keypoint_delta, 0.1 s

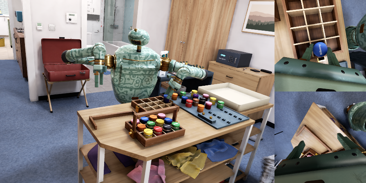R -198 433 1241, 6 98 -19, 7 19 98, 110. L 269 529 1398, -42 90 -7, -17 0 99, 45. Base. Camera 617, 3 35 94, 100 -10 0

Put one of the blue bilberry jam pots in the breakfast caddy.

R500500500 L496519500504501490501501509 B500500500
